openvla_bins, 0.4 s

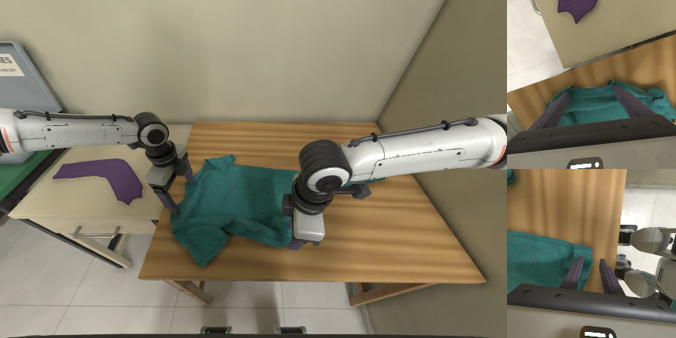R 101 166 471, 0 66 75, -12 74 -66, 39. L -227 84 612, 0 66 75, 18 -74 65, 108. Base. Head 0 49. Camera 542, 0 -66 -75

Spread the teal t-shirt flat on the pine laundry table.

128 128 128 128 128 128 78 127 133 134 128 128 128 215 128 128 128 128 128
